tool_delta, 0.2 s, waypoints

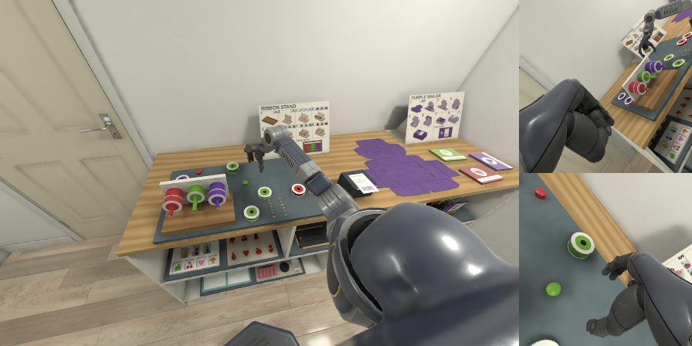R -16 524 636, 0 100 0, -54 0 84, 75, tips 15 2 124, 24 92 126, 6 92 125, -10 40 66, -22 39 60. L -508 284 73, 16 91 39, -34 42 -84, 0, tips 21 -44 80, 18 -47 124, 6 -44 74, -10 -40 66, -22 -39 60. Base. Head -33 42. Camera 633, 0 67 74, 100 0 0

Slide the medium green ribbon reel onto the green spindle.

R499502502500500500501t500500500i500500500m500500500r499500500l500501500 L498498502500500500500t500499501i499499500m500500500r500500500l500500500 B540485547
